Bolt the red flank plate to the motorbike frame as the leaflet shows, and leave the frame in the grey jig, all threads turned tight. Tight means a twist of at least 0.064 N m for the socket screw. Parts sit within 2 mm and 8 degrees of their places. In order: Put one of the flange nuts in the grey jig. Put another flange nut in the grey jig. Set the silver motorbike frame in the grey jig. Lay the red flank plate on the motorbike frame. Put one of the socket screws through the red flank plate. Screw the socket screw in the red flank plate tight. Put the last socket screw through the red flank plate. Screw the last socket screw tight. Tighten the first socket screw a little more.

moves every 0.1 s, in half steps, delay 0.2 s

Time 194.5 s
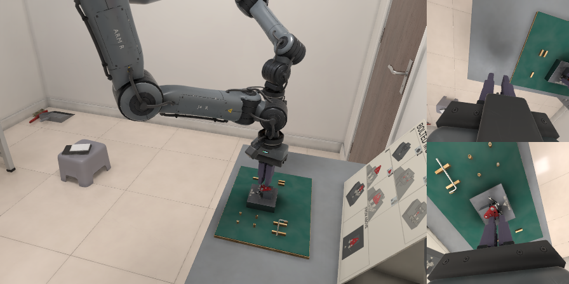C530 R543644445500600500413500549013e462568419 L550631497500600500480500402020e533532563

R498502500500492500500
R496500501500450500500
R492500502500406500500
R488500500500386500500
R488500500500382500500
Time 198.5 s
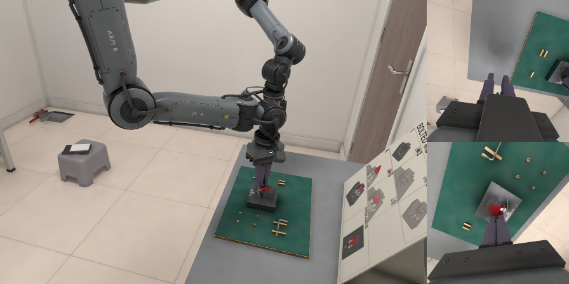C530 R540644445500600500406500466007e459569411 L550631497500600500480500402020e533532563

R512500498500610500510
R508500498500568500506
hold
hold
R498500500500492500500
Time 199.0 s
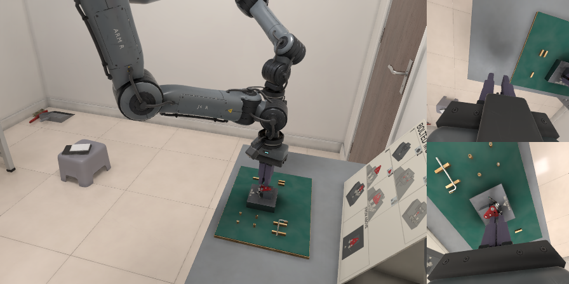C530 R543644445500600500413500549017e462567419 L551631497500600500480500402020e533532563

R494500501500450500500
R492500502500406500500
R489500498500386500500
R489500498500384500500
R489500498500384500500
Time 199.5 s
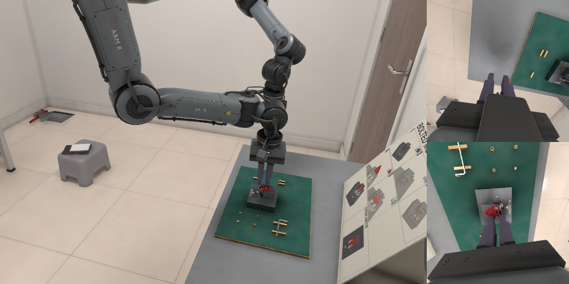C530 R542644446500600500400500503013e461568415 L550631497500600500480500402020e533532563

R491500496502392500500
R495500495502434500500
R498500498502478500500
hold
hold
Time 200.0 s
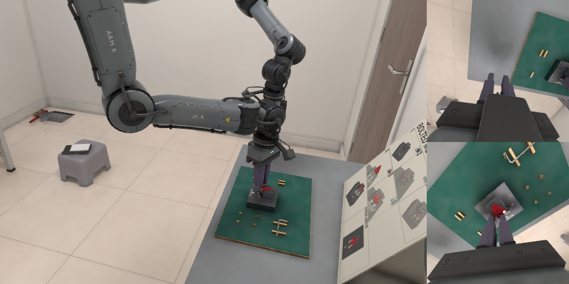C530 R539644444500600500432500426013e459569407 L551631497500600500480500402020e533532563

R500500500500502500488
hold
hold
hold
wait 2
R502500500500508500500
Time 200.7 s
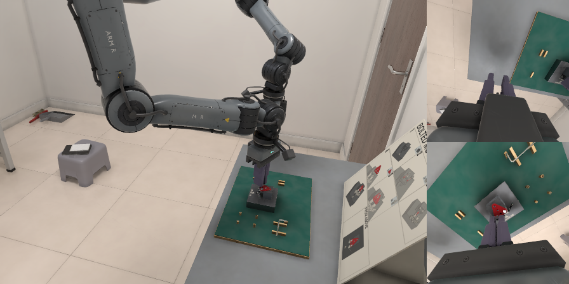C530 R539644445500600500432500426007e459569407 L551631497500600500480500402020e533532563

R505502503500550500500e500498518
R509502504500594500500
R511502504500614500500
R513502501500616500500
R512502500500618500500
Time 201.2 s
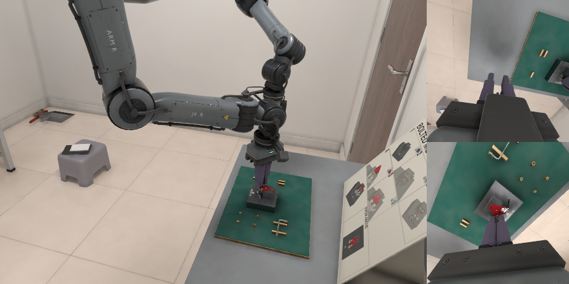C530 R540644445500600500410500456006e459569411 L550631497500600500480500402020e533532563

R512502498500610500510
R505502497500568500507e510496529
hold
R500502500500504500500
R500500500500492500500
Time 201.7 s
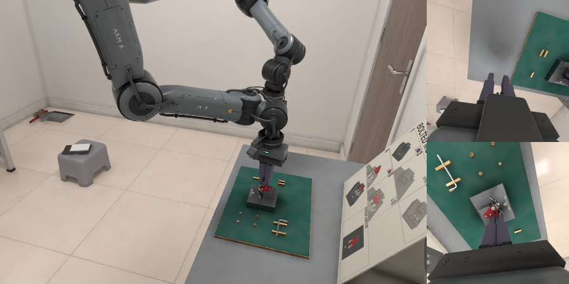C530 R543644445500600500412500548010e462567419 L550631497500600500480500402020e533532563

R496498503500450498500
R492500502500406498500
R487502499500386500500
R489500498500382500500
R491498498500384500500
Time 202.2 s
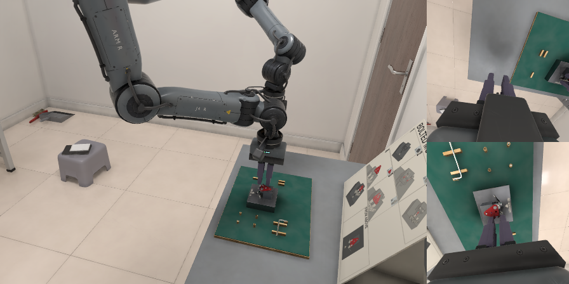C530 R542644446500600500401500515013e460568415 L551631497500600500480500402020e533532563

R491500496500394500487
R495500495500434500500
hold
R500500502502498502500
hold
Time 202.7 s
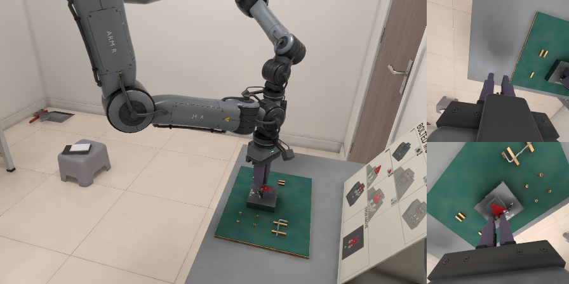C530 R539644445500600499432500427013e459569407 L551631497500600500480500402020e533532563

R498500502500500500500
R500500502500508500500
R503500504500550500500
R507500507500594500500e500498529
R509500506500614500500e503496536
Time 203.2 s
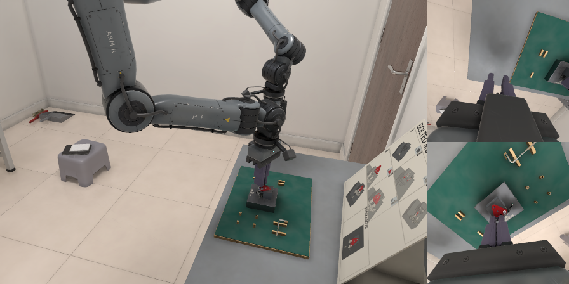C530 R540644445500600500431500428006e459569408 L551631497500600500480500402020e533532563

R511500504500618500500e509494535
R513500501500618500500e512492536
R512500500500610500510e514492538
R508500500500570498506
hold
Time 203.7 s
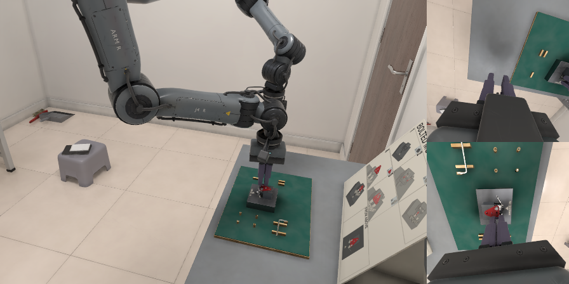C530 R542644445499600500405499530006e462567418 L550631497500600500480500402020e533532563

R502500502500504500500
R500500500500492500500
R496500501500450500500
R490500502500406500500
R489500498500388500500
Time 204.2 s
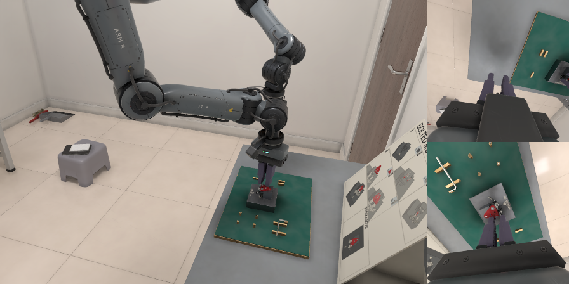C530 R543644445500600500412500547012e462567419 L551631497500600500480500402020e533532563

R489500498500384500500
R489500496502384500500
R491500496502392500488
R495500495500434500500
R500500498500478500500
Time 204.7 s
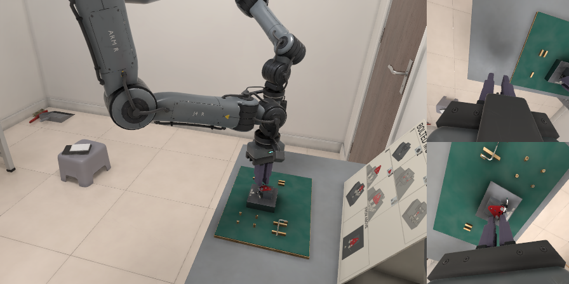C530 R540644445500600500414500449012e459569409 L551631497500600500480500402020e533532563

hold
hold
hold
R500500502500508500500
R503500504500550500500
